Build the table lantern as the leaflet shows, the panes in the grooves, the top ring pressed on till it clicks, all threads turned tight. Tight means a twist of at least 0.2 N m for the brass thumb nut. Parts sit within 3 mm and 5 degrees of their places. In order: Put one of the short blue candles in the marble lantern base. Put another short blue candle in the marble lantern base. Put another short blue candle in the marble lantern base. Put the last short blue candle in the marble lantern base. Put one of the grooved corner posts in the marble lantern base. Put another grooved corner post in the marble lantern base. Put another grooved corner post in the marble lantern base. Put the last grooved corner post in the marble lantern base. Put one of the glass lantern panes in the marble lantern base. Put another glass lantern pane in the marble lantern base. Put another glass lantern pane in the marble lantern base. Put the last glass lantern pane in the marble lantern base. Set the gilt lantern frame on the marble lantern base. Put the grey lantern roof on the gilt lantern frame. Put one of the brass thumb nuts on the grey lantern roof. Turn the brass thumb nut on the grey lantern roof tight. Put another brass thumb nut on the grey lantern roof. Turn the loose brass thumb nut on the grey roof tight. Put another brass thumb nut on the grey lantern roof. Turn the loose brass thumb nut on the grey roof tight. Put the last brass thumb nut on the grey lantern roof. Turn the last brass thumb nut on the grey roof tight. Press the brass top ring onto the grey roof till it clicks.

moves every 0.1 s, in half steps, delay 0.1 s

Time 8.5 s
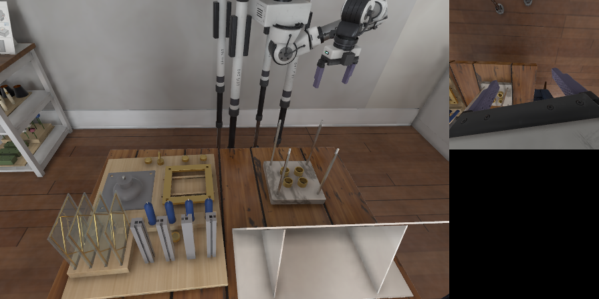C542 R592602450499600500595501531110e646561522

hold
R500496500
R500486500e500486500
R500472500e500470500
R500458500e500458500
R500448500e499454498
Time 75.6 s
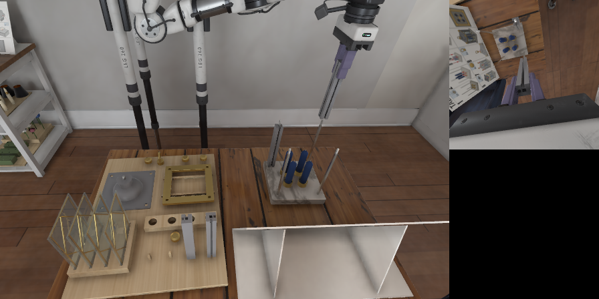C542 R574570402500600499496501600022e525538474

R500508500
R501520502502502499500
R501524502
R500524500
R502538499
R502564499
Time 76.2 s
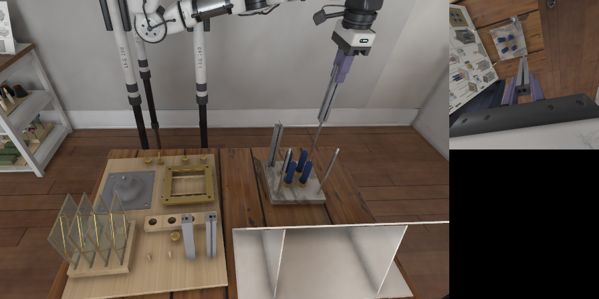C542 R574573402501600499497501600022e525539475

R503602498
R505628497
R504506495500500500500
hold
hold
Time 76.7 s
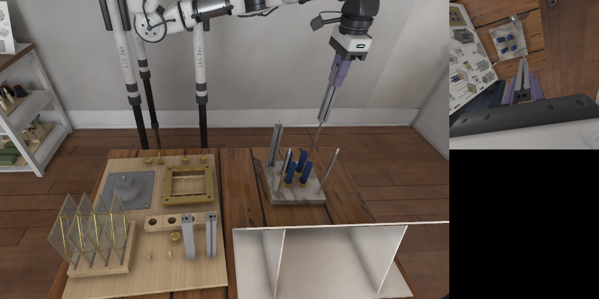C542 R574576402502600499497501600022e525541476

hold
hold
hold
hold
R500498500
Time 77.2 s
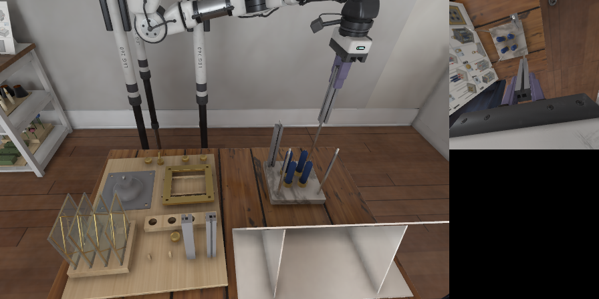C542 R574577402502600499497501600022e526541477

hold
hold
R500506500
R501512502499500503500
R503518501
R502518499
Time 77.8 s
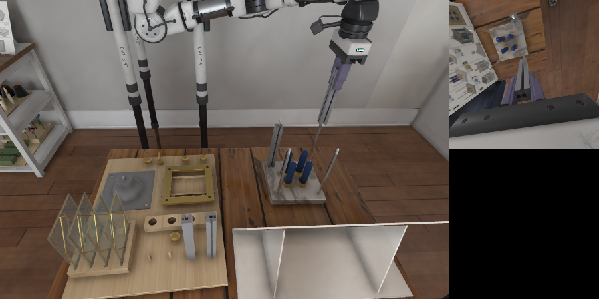C542 R574579402501600499497502600022e526542477

R500518500
R498516501
R500510500
hold
hold
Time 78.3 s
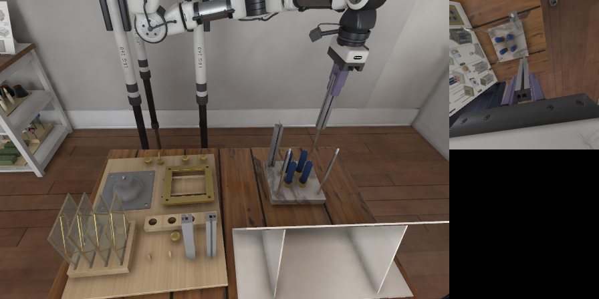C542 R574583402501600499497501600022e526544478

hold
R500526500
R500558500
R500590500
R500602500
R500610500
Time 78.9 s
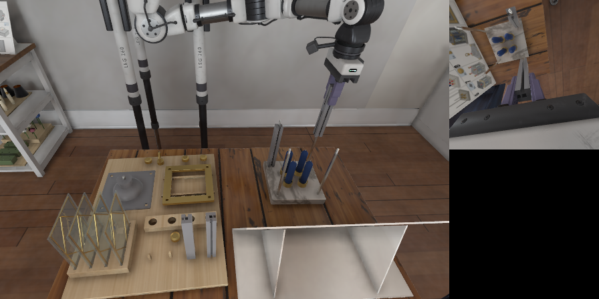C542 R574593402501600499497501600022e527549479

R500608500
R500600500
R500588500
R500564500
R500540500
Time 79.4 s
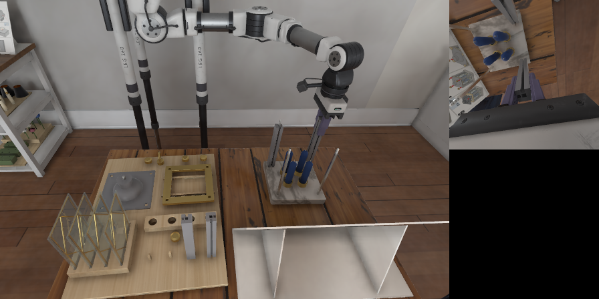C542 R574619402501600499497501600022e528562481

R500516500
hold
hold
R500502500500500500516
hold
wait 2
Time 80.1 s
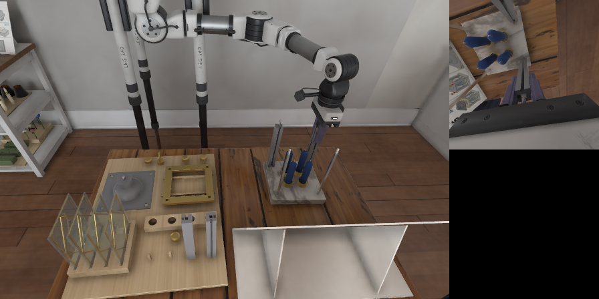C542 R574624402501600499497501600022e528565481

hold
hold
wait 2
R500474500
R500446500
R500412500
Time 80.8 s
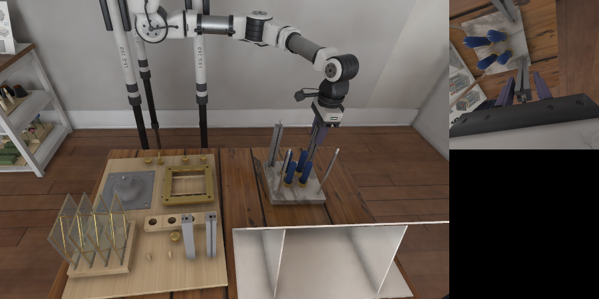C542 R574623402501600499497501600038e528564481

R497400499500500500503
R489408490
R476432480501498502500
R452464457
R429486438
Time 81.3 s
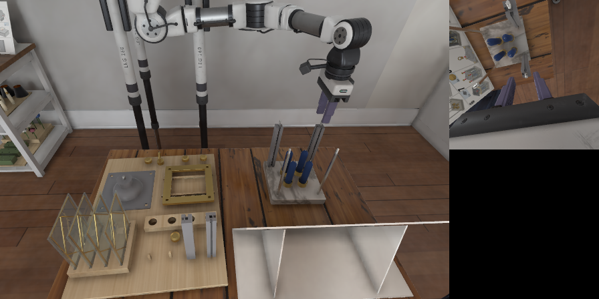C542 R572602400501600499497501600038e528553480

R412500422500498500500
R406502415
R402504412500498500500
R400506414500498500500
R400508414
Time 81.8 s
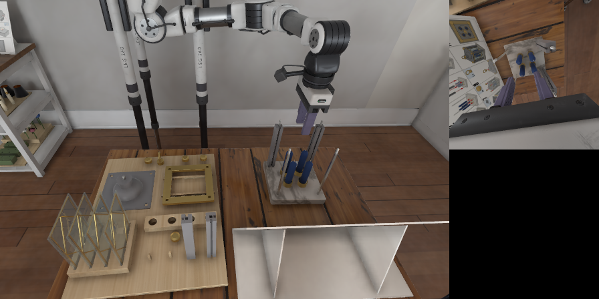C542 R550601382500600499495501600041e527552469

R400508414500498500500e488508430
R400512414500498500500
R400514414498498501500
R403516414498498501500
R403518414500496500500
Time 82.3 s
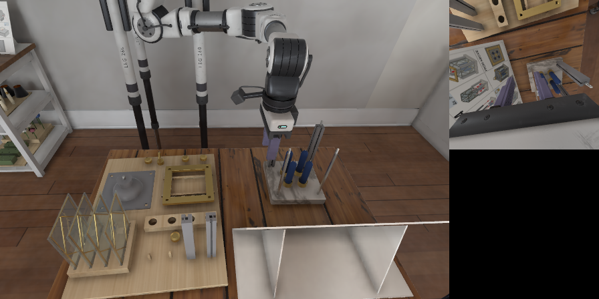C542 R524603360500600499493501600041e523553451

R403520414
R400518414500498500500
R401518415
R401518415498498501500
R407518421
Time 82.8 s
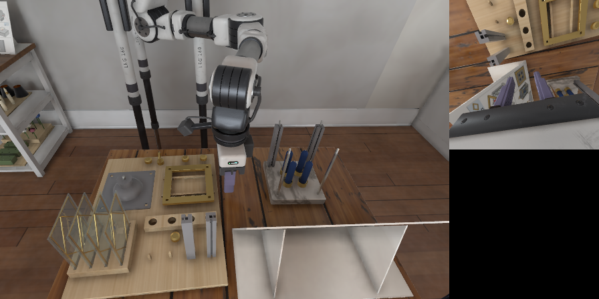C542 R499608339500600500491500600041e512554428

R417516429500498500500
R440514448
R460510466
R483506484
R493502493
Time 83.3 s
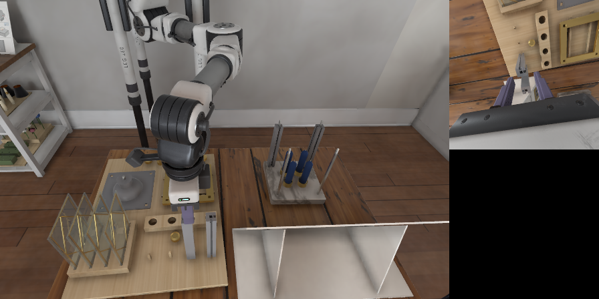C542 R481612323500600500490500599041e499556412

hold
hold
hold
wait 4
R500516500
R501534502498500501500
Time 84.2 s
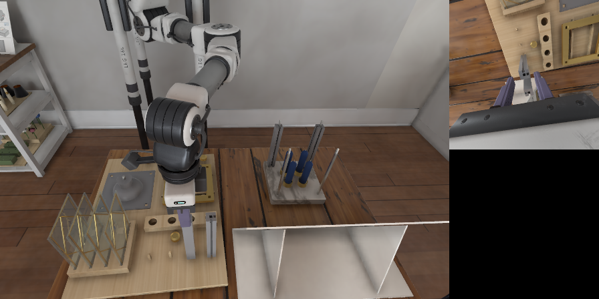C542 R480612322500600499490501599041e498557411

R501550502
R501554502
R497548499
R497538499
R500522500
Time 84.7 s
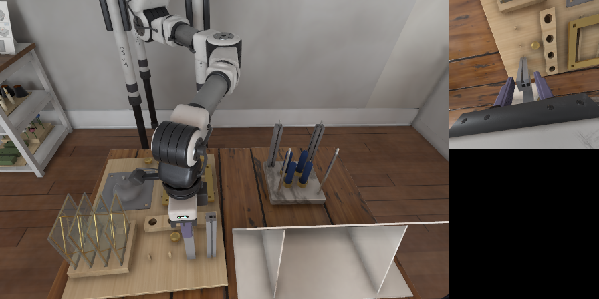C542 R480624322499600499490501599041e499562412

hold
hold
R500500500500502500460
hold
hold
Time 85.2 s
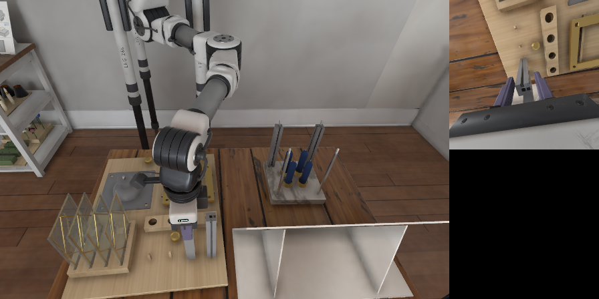C542 R480626323499600499490501600041e499564412

hold
hold
hold
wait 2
R500480500
R500458500
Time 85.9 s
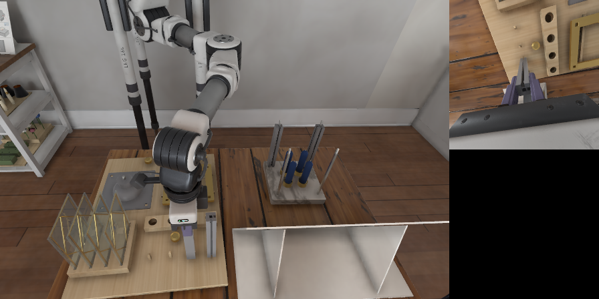C542 R480626323499600499490501600022e499564412

R500434500
R500422500
R500398500
R500376500
R500362500
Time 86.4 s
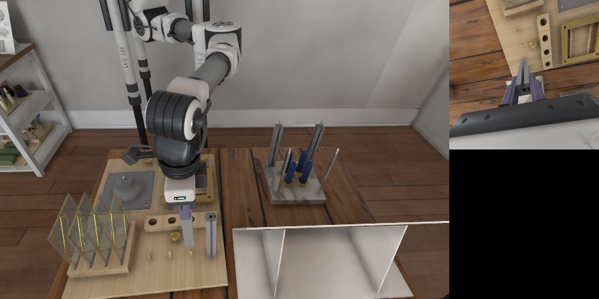C542 R480606323499600499491501600022e498555412

R500362500
R500380500
R498406501
R500446500
hold
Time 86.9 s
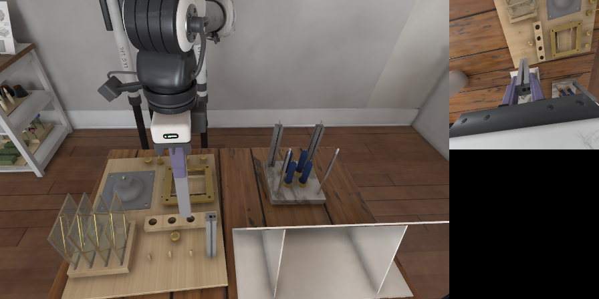C542 R480576323499600498491501600022e493540411

hold
hold
hold
B500502500
B499509500
R501498502 B498518500
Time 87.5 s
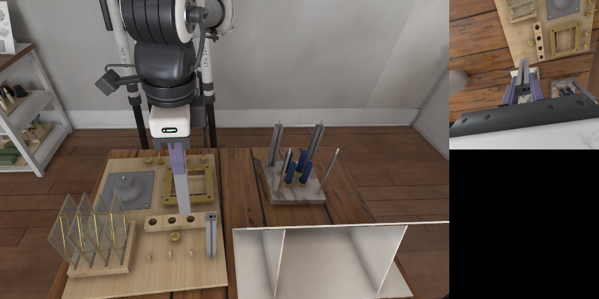C542 R480576323499600499491501600022e492539411

B497528500
B497534500
B496537500
B496536500
B497533500
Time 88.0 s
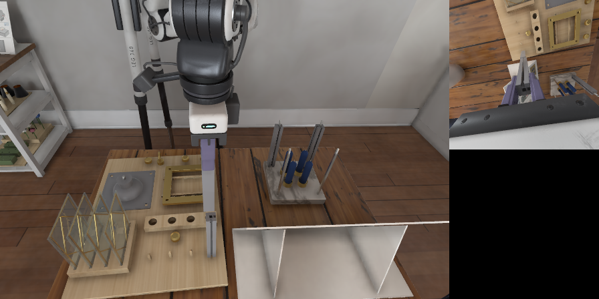C542 R494576325499600499491501600022e506539413

B498527500
B498518500
hold
hold
hold
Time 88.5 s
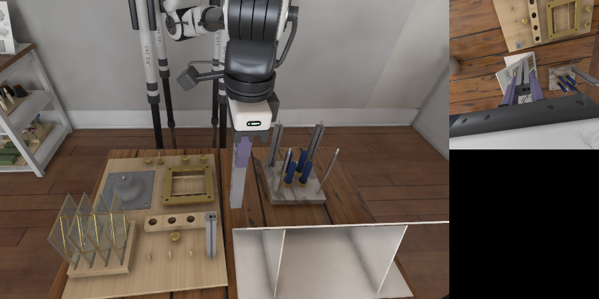C542 R506576327499600499491501600022e517539415

hold
hold
hold
hold
hold
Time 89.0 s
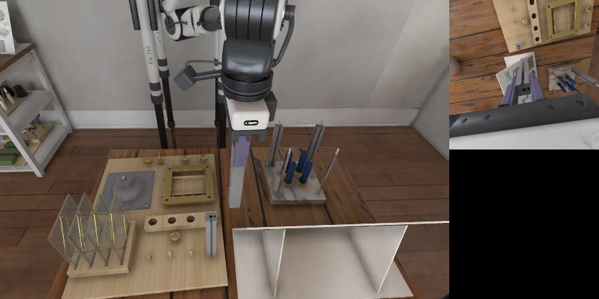C542 R505576327499600499491501600022e517539415

hold
R504476502
R509456506
R525450518
R547464530
R576478547500502500500
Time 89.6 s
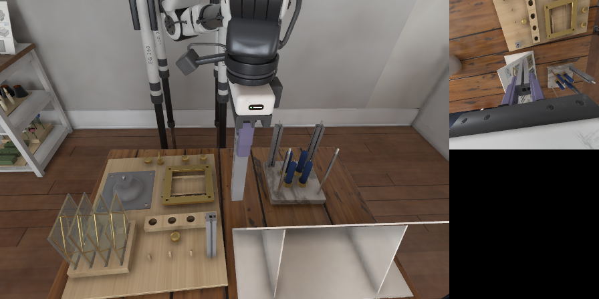C542 R507569329499600499491501600022e517536416

R595488559500504500500
R606492566
R606492566500502500500
R605494567500502500500
R606494569502504499500
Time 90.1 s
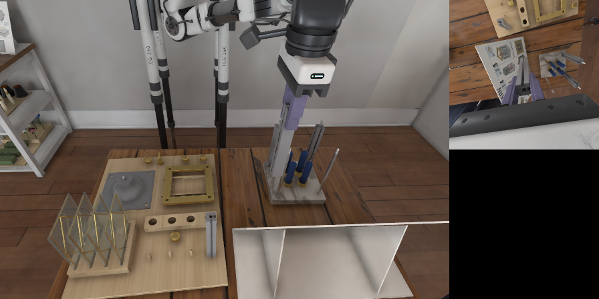C542 R530566343500600498493502600022e530534430

R607494568
R607492568500502500500
R607492568500502500500
R605494567500504500500
R592498558
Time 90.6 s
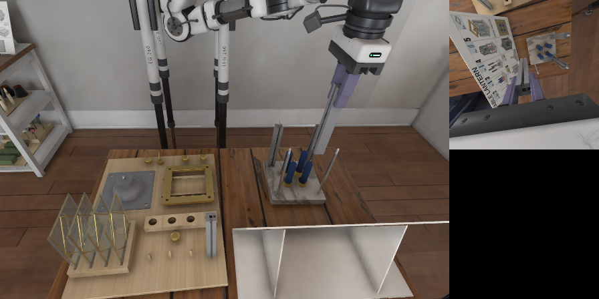C542 R558564360500600498495502600022e539534444

R573506547
R547522530
R527536517
R510530505
R504512502
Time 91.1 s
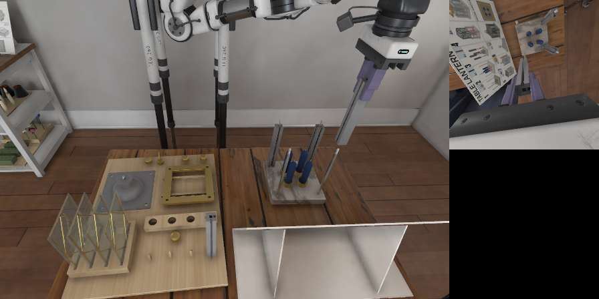C542 R574568370500600498497502600022e543536451

hold
hold
R500500500
hold
hold
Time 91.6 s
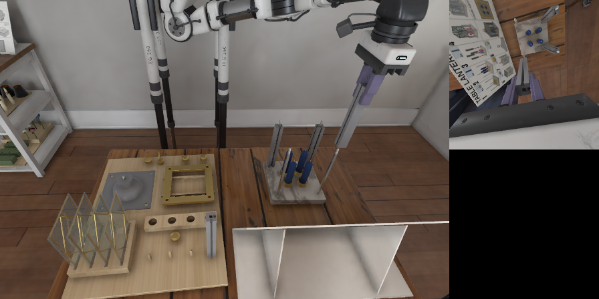C542 R575570370500600498497502600022e544537452

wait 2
R500510500500502500500
R500520500
R501524502501502502500
R501518502
R500510500
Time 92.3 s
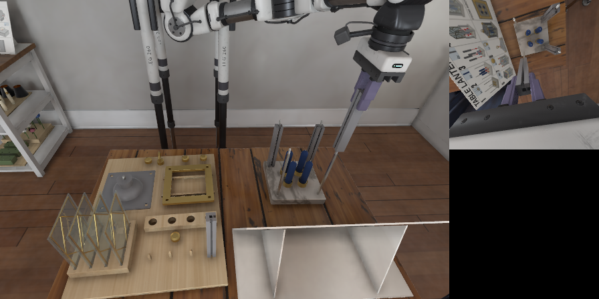C542 R575574370500600499498501600022e544539452

hold
hold
hold
R498522501
R498550501
R501578502
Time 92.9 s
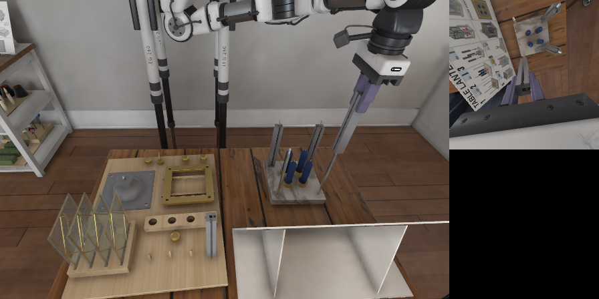C542 R575576370500600499498501600022e545540453

R500590500500500500500
R500598500
R500600500
R501600502
R501596502
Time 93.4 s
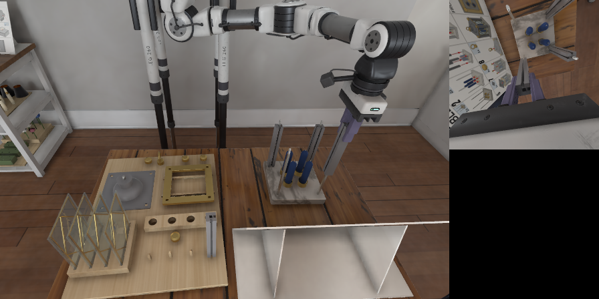C542 R575599370500600499498501600022e549552456

R500586500
R500572500
R498552501
R498532501
R500514500
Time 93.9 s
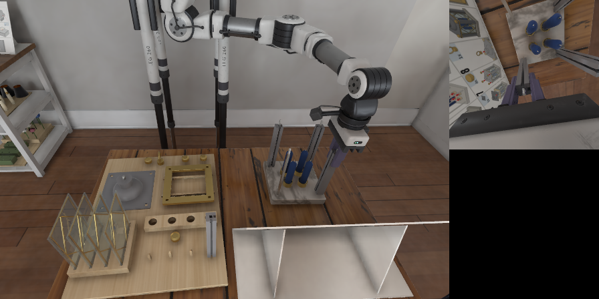C542 R575620370500600499498501600022e550562458

R500504500
hold
hold
R500504500500500500516
hold
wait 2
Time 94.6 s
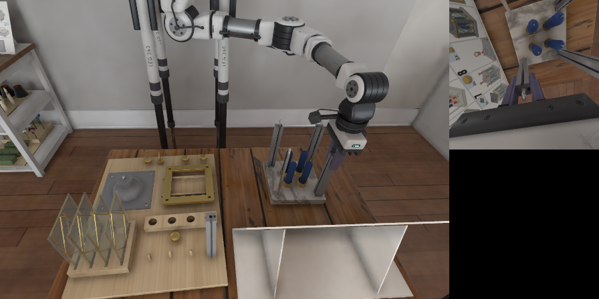C542 R575621370500600499498501600022e550563458

R500502500
hold
hold
hold
R500476500
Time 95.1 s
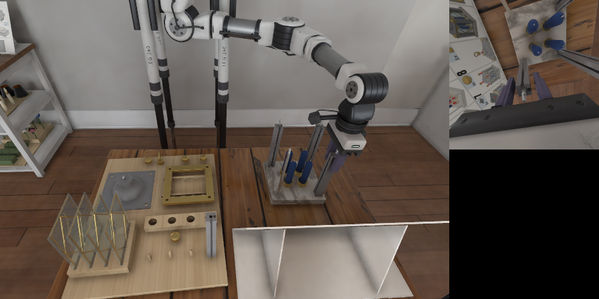C542 R575622370500600499498501600038e550563458

R500448500
R500420500
R497410499500500500503
R485422491
R467448480
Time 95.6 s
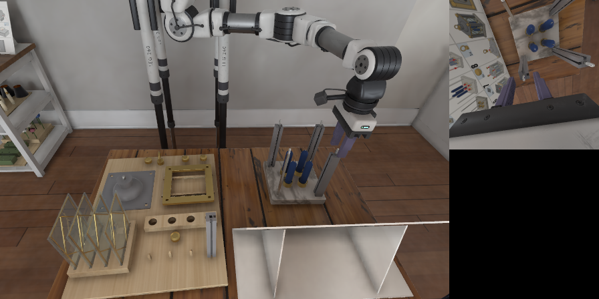C542 R575606370500600499498501600038e549556458

R440480464500498500500
R420500453
R402512443500498500500
R394516438500496500500
R390516436
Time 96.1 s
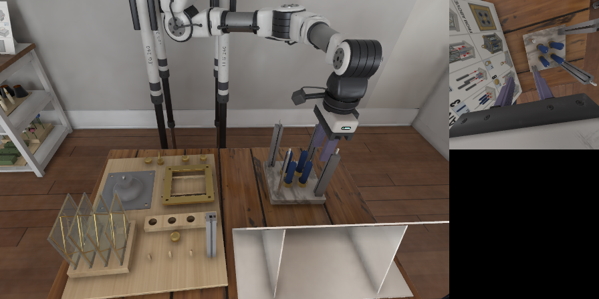C542 R556603360500600499496501600041e547552451

R390516436500498500500
R390514436500498500500
R389514437500496500500e464512433
R389514437
R389516437500498500500
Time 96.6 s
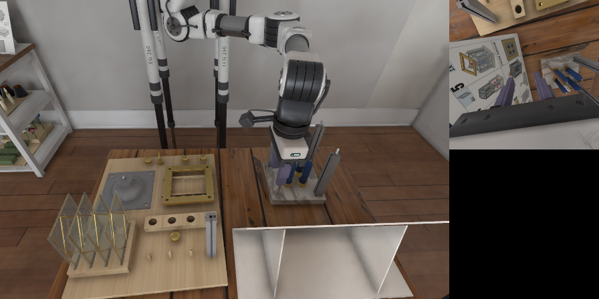C542 R528607344500600499493501600041e539554436

R390514436500498500500
R391516438500496500500
R399514442
R410514449498498501500
R435510463498498501500
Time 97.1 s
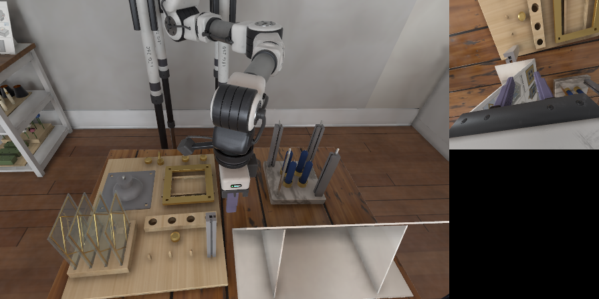C542 R501610329500600500491500600041e525556418

R458508477
R481504488
R492502495
hold
hold
hold
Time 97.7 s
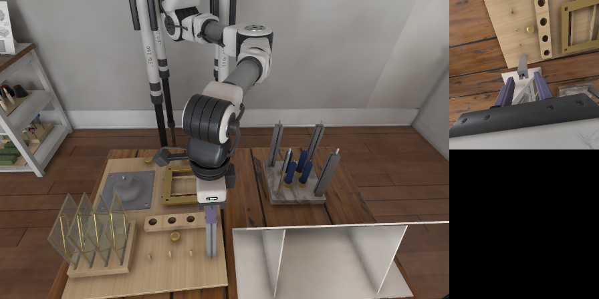C542 R493612324500600499490501600041e518557412

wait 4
R501518497
R500536496
R501552497
R499554498500498500500
R500548500
